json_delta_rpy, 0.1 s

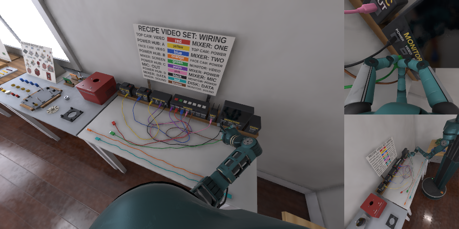R 413 -493 81, 65 -57 -50, -39 -82 43, 8, tips 0 -18 151, -1 -1 145, -15 9 151. Base. Head -18 50. Camera 104 -24 734, 61 -20 -76, -30 -95 0

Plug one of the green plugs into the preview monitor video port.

{"arm": {"position": {"x": 0.5, "y": -0.2, "z": -0.4}, "rotation": {"roll": 0.0, "pitch": -0.1, "yaw": 0.3}, "grip": 0.00}}
